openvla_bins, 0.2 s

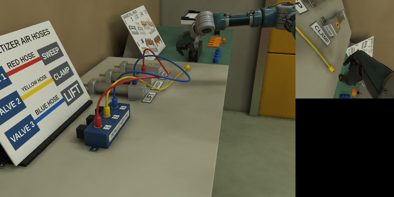R 184 -207 1433, 26 52 81, -90 -17 40, 19, tips 15 23 124, 15 71 126, 6 43 74, -10 40 66, -21 39 59. Base. Camera 1332, -1 -91 -41

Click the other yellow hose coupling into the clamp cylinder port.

130 144 138 133 128 124 50 128 128 128 128 128 128 128 128 128 128 128 128 128 128 128 128 128 128
